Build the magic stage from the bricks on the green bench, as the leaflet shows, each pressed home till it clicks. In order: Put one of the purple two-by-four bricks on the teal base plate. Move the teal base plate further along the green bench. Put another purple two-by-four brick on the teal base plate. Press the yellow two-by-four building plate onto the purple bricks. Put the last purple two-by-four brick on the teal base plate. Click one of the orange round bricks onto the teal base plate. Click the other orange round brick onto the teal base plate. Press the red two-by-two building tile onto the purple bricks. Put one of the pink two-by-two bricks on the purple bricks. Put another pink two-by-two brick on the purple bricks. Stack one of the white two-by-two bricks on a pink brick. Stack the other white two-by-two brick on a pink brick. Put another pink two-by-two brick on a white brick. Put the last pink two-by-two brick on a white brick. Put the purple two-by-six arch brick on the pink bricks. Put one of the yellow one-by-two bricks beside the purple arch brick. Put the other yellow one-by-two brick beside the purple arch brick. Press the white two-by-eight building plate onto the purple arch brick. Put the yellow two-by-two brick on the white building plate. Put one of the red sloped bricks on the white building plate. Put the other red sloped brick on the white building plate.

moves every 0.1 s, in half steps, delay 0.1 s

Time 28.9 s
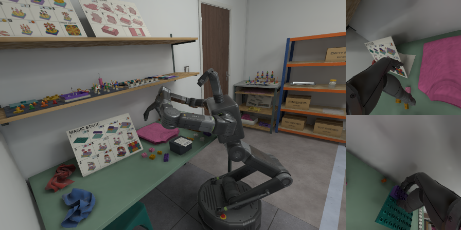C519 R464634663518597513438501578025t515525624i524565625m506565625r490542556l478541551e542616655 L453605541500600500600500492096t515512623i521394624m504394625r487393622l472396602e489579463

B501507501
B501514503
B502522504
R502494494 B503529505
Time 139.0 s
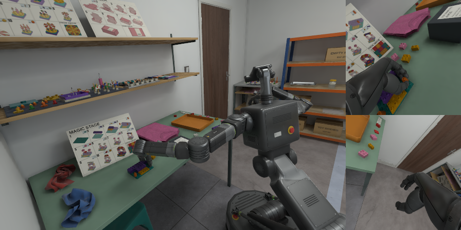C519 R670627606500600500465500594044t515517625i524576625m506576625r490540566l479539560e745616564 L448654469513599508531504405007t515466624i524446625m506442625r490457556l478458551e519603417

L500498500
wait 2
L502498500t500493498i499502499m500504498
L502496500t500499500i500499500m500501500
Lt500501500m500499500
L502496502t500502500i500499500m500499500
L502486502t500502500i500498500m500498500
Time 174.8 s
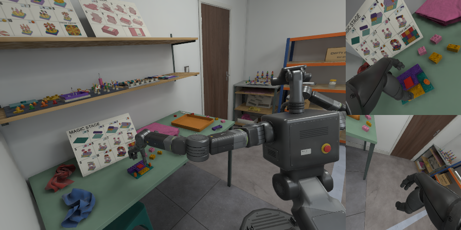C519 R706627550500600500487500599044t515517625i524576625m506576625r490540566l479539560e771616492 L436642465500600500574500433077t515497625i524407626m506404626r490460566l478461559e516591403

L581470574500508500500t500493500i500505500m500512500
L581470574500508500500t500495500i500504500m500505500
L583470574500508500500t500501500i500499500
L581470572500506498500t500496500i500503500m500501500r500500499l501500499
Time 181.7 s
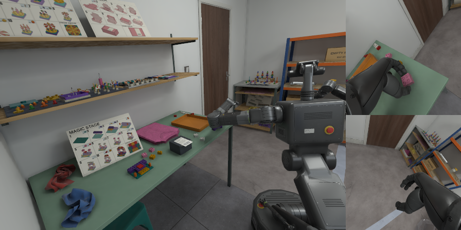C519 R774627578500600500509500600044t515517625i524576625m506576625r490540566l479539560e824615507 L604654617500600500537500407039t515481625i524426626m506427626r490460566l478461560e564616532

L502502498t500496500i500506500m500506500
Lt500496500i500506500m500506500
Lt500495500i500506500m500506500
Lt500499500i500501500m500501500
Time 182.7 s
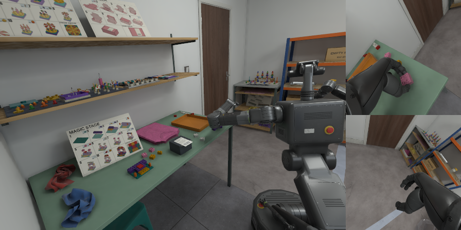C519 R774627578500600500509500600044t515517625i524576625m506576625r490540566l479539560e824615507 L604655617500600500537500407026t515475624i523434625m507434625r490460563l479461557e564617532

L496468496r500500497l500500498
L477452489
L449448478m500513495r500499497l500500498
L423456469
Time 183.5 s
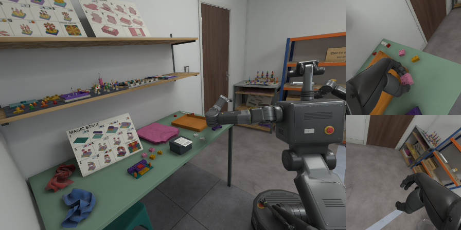C519 R774627578500600500509500600044t515517625i524576625m506576625r490540566l479539560e824615507 L585643610500600500537500407026t515476624i524435626m507435625r490459557l479460552e557607518

L402472460502498500500r500499499l500499499
L402474462
L406474462
L416478466r499498499
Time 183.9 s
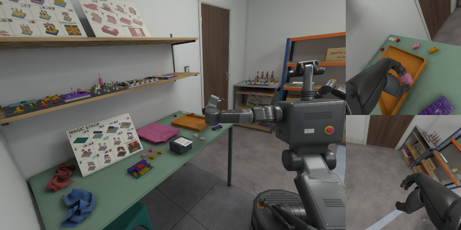C519 R774627578500600500509500600044t515517625i524576625m506576625r490540566l479539560e824615507 L565639603500600501538501407026t515476624i524435626m507435625r490458556l478459551e554597504

L433482473
L451486480t503473492e501488476
L465488486e499498486
L480492491
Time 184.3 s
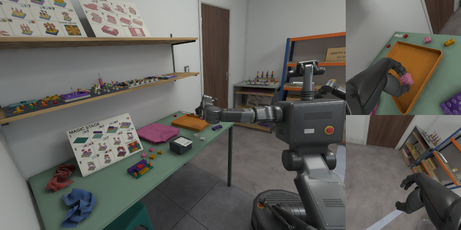C519 R774627578500600500509500600044t515517625i524576625m506576625r490540566l479539560e824616507 L551635598500600501538501407026t515476624i524435626m507435625r490457556l478458551e554592496

hold
L500500496500500500500
hold
hold
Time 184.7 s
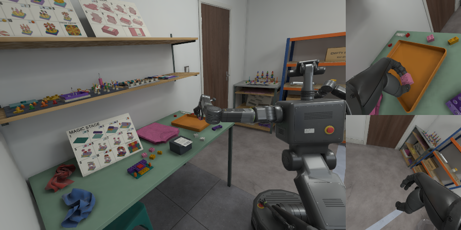C519 R774627578500600500509500600044t515517625i524576625m506576625r490540566l479539560e824615507 L548635596500600501538501408026t515476624i524435626m507435625r489457556l478458551e554592495

hold
hold
L502496500
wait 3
B499503504
B496512515
B492524530
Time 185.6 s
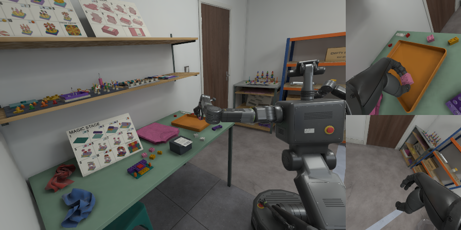C519 R774627578500600500508500600044t515517625i524576625m506576625r490540566l479539560e824615507 L548634596500600501538501408026t515476624i524435626m507435625r489457556l478458551e553592494

B488535545
L490504494 B485544556
B482551564
B480554569
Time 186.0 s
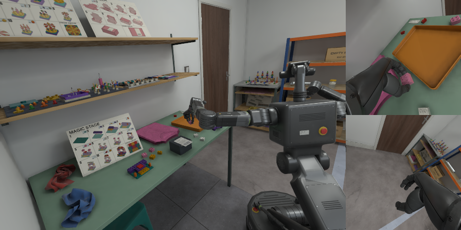C519 R745627584500600500496500600044t515517625i524576625m506576625r490540566l479539560e804615520 L519634574500600501550501413026t516476624i524435626m507435625r489457556l478458551e537592473

B480554570
B481551566
B484544558
B487536548
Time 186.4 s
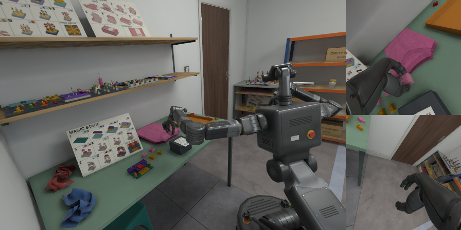C519 R697626585501600500476500597044t515517625i524576625m506576625r490540566l479539560e769615535 L478635529500600501566501425026t516476624i524435626m507435625r489457556l478458551e517592435

B491526534
B496513517
hold
hold
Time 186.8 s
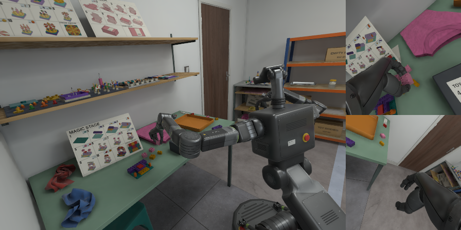C519 R673626582501600501465500594044t515517625i524576625m506576625r490540566l479539560e750615539 L461635502500600501574501433026t516476624i524435626m507435625r489457556l478458551e510592413

hold
hold
hold
hold
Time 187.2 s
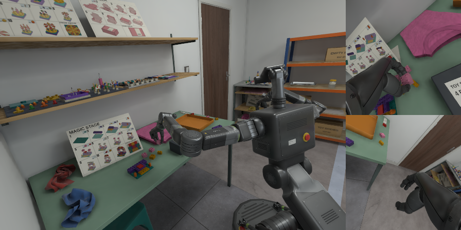C519 R674627583500600500466500594044t515517625i524576625m506576625r490540566l479539560e750615540 L462634503500600501574501433026t516476624i524435626m507435625r489457556l478458551e510592414

hold
hold
L489500484
L472502467
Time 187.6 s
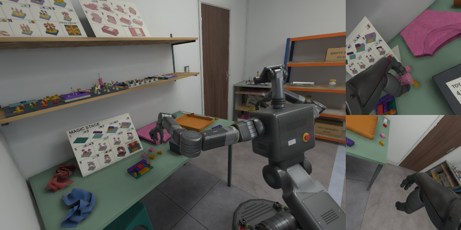C519 R674627583500600500465500594044t515517625i524576625m506576625r490540566l479539560e750615540 L462634503500600501574501433026t516476624i524435626m507435625r489457556l478458551e510592414

L452506446
L441508437
L433510427
L430510423
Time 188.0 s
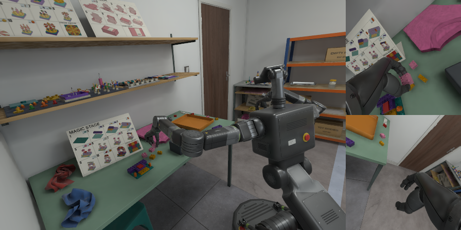C519 R674627583500600500465500594044t515517625i524576625m506576625r490540566l479539560e750615540 L453636494500600501574501433026t516476624i524435626m507435625r489457556l478458551e512590410

L428508421
L428508423
L431510425
L431510425
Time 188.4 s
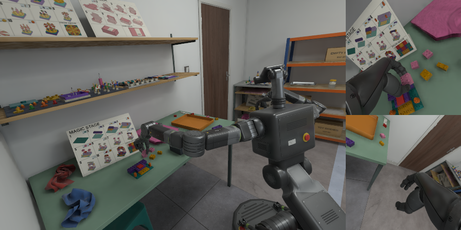C519 R674627583500600500465500594044t515517625i524576625m506576625r490540566l479539560e750615540 L439638479500600501574501433026t516476624i524435626m507435625r489457556l478458551e513589409

L433508425498498502500
L435510431
L449512444
L464514460
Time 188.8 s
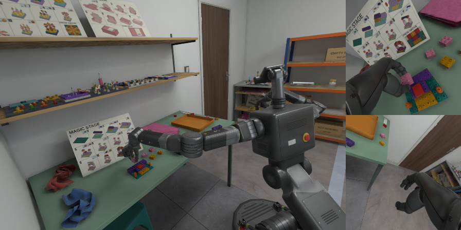C519 R674627583500600500465500594044t515517625i524576625m506576625r490540566l479539560e750615540 L424641464500600501574501433026t516476624i524435626m507435625r489457556l478458551e511592412

L481518477
L494520490
hold
L502504500
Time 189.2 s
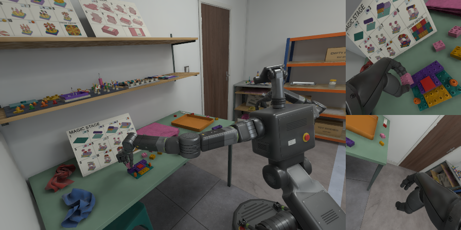C519 R674627583500600500465500594044t515517625i524576625m506576625r490540566l479539560e750615540 L419645459500600501574501433026t516476624i524435626m507435625r489457556l478458551e509595416

hold
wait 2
L502498502
L502500502
L502504502500500498500
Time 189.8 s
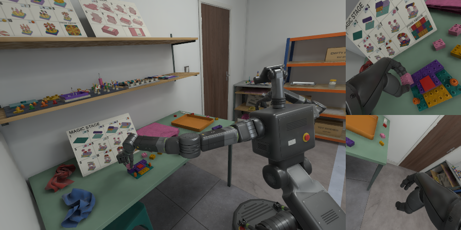C519 R674627583500600500465500594044t515517625i524576625m506576625r490540566l479539560e750615540 L419646459499600500574501433026t516476624i524435626m507435625r489457556l478458551e509595416

L502506500
L502506500
L502506500
L502508500
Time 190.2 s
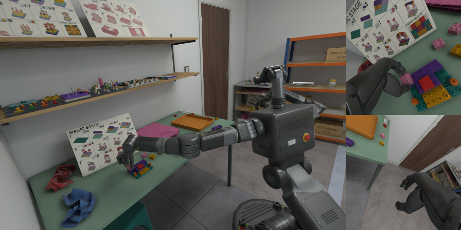C519 R674627583500600500465500594044t515517625i524576625m506576625r490540566l479539560e750615540 L419648459500600500574500433026t516476624i524435626m507435625r489457556l478458551e509595416

L502512500
L502516500
L502518500
L502516500
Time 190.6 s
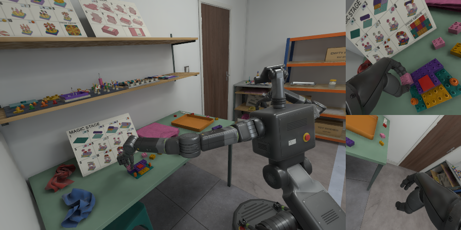C519 R674627583500600500465500594044t515517625i524576625m506576625r490540566l479539560e750615540 L419649459500600501575501433026t515475624i524435626m507435625r489457556l478458551e509596417

L502512500
L502506500
L502500500
L502500500
L502500500
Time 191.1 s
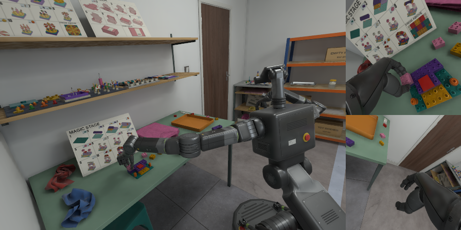C519 R674627583500600500465500594044t515517625i524576625m506576625r490540566l479539560e750615540 L419649459500600501574500433026t515475624i524435626m507435625r489457556l478458551e509596417

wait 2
L502498500t502486497i499507498m499507498
Lt500499500i500501500m500501500
Lt500501500i500499500m500499500
L502494502t500501500i500498500m500498500
L504476506t500501500i500498500m500498500
L507456516500504500500t500502500i500497500m500497500
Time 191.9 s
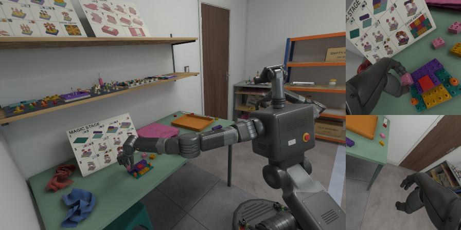C519 R674627583500600500465500594044t515517625i524576625m506576625r490540566l479539560e750615540 L419648459500600500574500433031t516478625i524432626m506432626r489457556l478458551e509596417

L518456549500510500500t500507500i500492500m500492500r500502504l500501503
L530474585500516500500t500510500i500488500m500488500
L537492610500520500500t500507500r500502507l501502506
L539500616500520500500m500495499r500500504
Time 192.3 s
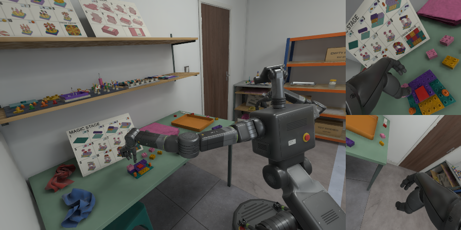C519 R674627583500600500465500594044t515517625i524576625m506576625r490540566l479539560e750615540 L423642471500600500569500428048t515486625i524423626m506422626r490459559l478459554e508596418

L539504614500520500500r500500504l500500503
L537506608500520500500l500500502
L530510593500518500500r500500502
L525516571500514502500r500500502
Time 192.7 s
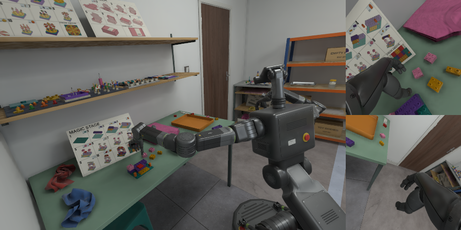C519 R674627583500600500465500594044t515517625i524576625m506576625r490540566l479539560e750615540 L430644493501600500558499419053t515487625i524420626m506420625r490459564l478460558e505600426

L516524537500508502500l501500501
L509526514500504500500r500501501
L502516500502502500500
hold
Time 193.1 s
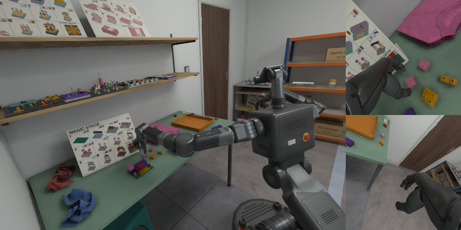C519 R674627583500600500465500594044t515517625i524576625m506576625r490540566l479539560e750615540 L433649501500600499554499416053t515487625i524420626m506420625r490459566l479461559e504603431

L502498498
hold
hold
L506506498t500495500i500506500m500505501
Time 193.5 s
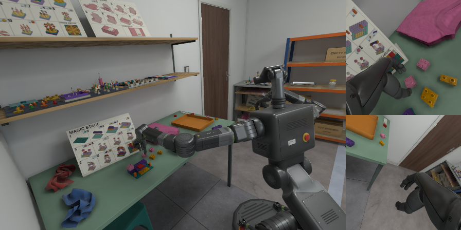C519 R674627583500600500465500594044t515517625i524576625m506576625r490540566l479539560e750615540 L433649501500600500553500415053t515487625i524420626m506420625r490460566l479461559e504603430

L510518496
L508524496t500495500i500506500m500505500
L504522498t500495500i500506500m500506500
L502514500t500496500i500507500m500506500
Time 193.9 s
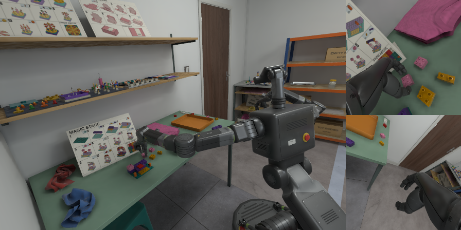C519 R674627583500600500465500594044t515517625i524576625m506576625r490540566l479539560e750615540 L434653500500600500553500415042t515482625i524426626m506425626r490460566l479461559e504603429

L502508500t500495500i500507500m500506500
L502502498t499495500i500507500m500506500
Lt499494500i500507500m500506500
Lt500499499i500502499m500506499
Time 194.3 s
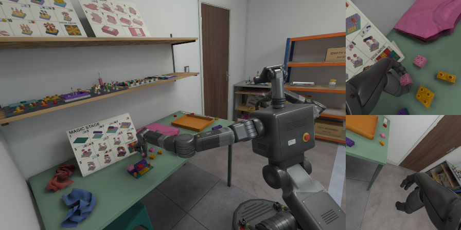C519 R674627583500600500465500594044t515517625i524576625m506576625r490540566l479539560e750615540 L434655500500600500553500415029t515478625i524434626m506433626r490460566l479461559e504603429

Lt501493498i499505498m500503498
Lt502482495i499508497m500506497r500500498l500500498
Lt502472492i498512496m499509496r500500497
Lt503471492i498514496m499511496l501500497
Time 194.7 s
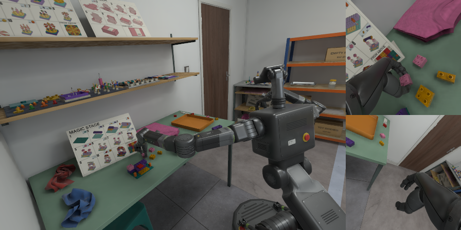C519 R674627583500600500465500594044t515517625i524576625m506576625r490540566l479539560e750615540 L434655500500600500553500415027t515477624i524435625m507435625r490460565l479461558e504603429

Lt503473492r500500497
Lr500500497l501499498
L502486500500498500500m500512495l500500498
L502468498r500500497l500500498
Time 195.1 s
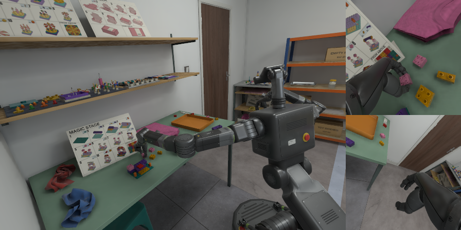C519 R674627583500600500465500594044t515517625i524576625m506576625r490540566l479539560e750615540 L434655500500600500554500416026t515476624i524435626m506434625r490460561l479460555e504603429

L505452482500492500500
L508448452500480500500r500499497l500499498
L509454426502472500500
L510464411502468498500e529458425
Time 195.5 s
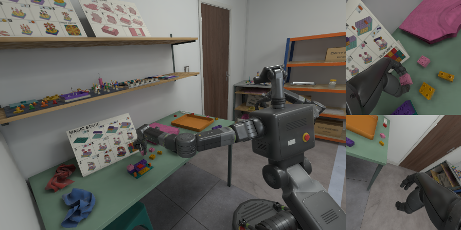C519 R674627583500600500465500594044t515517625i524576625m506576625r490540566l479539560e750615540 L434647494500600500561500421026t515476624i524435626m507434625r490460558l478460553e506600425

L510476417502472498500r500499498l500499498e529462437
L509488434502476498500e526470451
L506502456500484498500e519478469
L503512480r500498499e507496486
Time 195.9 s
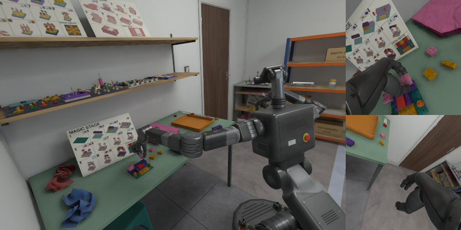C519 R674627583500600500465500594044t515517625i524576625m506576625r490540566l479539560e750615540 L436643479501600502575500434026t515476624i524435626m507434625r490459556l478459551e511592412

L502514494e500502498
L502508502500500500500
hold
hold
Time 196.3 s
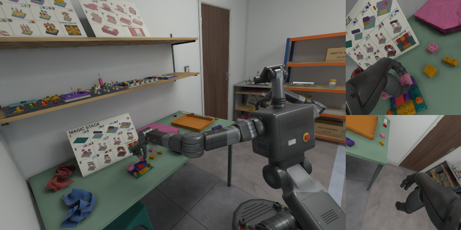C519 R674627583500600500465500594044t515517625i524576625m506576625r490540566l479539560e750615540 L436646478501600502576500435026t515476624i524435626m507434625r490457556l478458551e512591410

hold
L502498498
L502500498
L502506500
L502508500
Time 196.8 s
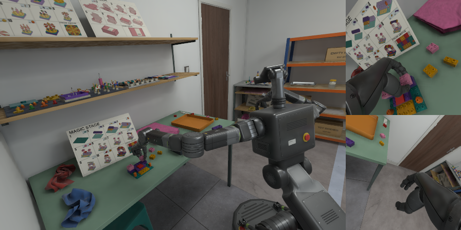C519 R674627583500600500465500594044t515517625i524576625m506576625r490540566l479539560e750615540 L436646478501600502576500435026t515476624i524435626m507434625r490457556l478458551e512591410

L502508500
L502506500
L502508500t504473491
L504512500
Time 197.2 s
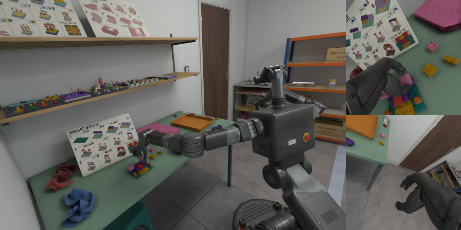C519 R674627583500600500465500594044t515517625i524576625m506576625r490540566l479539560e750615540 L436648478501600502576500435026t515476624i524435626m507434625r490457556l478458551e512591410

L502516500500500500500
L502520500
hold
hold
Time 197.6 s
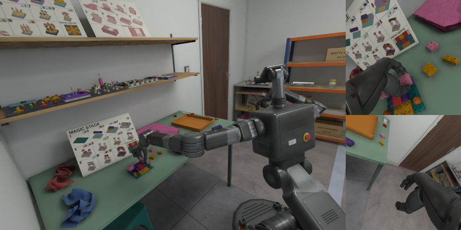C519 R674627583500600500465500594044t515517625i524576625m506576625r490540566l479539560e750615540 L436649478500600503576501435026t515475624i524435626m507434625r490457556l478458551e512591410

L502506500
L502500500
L502500500
hold
hold
